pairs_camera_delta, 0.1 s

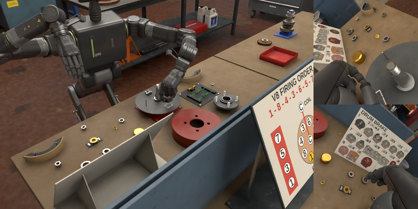R -327 -144 1124, 2 81 58, 54 48 -69, 96, tips 15 -12 123, 21 106 124, 4 106 125, -13 107 122, -28 104 102. L 56 -35 1283, 2 81 58, 74 -41 54, 36, tips 15 -12 124, 15 -80 125, 6 -45 63, -10 -43 56, -22 -42 51. Base. Camera 1639, -3 -81 -58

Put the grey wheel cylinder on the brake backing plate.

R: position x=+0 y=+0 z=+0 thumb thumb_x=+0 thumb_y=+0 thumb_z=+0 index index_x=+0 index_y=+0 index_z=+0 middle middle_x=+0 middle_y=+0 middle_z=+0 ring ring_x=+0 ring_y=+0 ring_z=+0 little little_x=+0 little_y=+0 little_z=+0 | L: position x=+0 y=+4 z=+3 rotation rx=+0.0 ry=+0.1 rz=-0.4 grip=-15 thumb thumb_x=+0 thumb_y=-16 thumb_z=-2 index index_x=+2 index_y=+15 index_z=-2 middle middle_x=+0 middle_y=+0 middle_z=+0 ring ring_x=+0 ring_y=+0 ring_z=+0 little little_x=+0 little_y=+0 little_z=+0 | base forward=+0 left=+0 turn_left=+0.0
